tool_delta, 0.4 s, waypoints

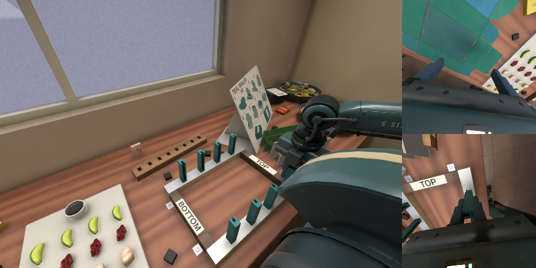R 254 381 315, 1 100 1, 60 0 -80, 20. L -521 274 -88, 0 100 0, 58 0 81, 110. Base. Camera 490, 0 59 81, 100 0 0

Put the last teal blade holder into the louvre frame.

R500500530500500500480 L500500500 B500500500
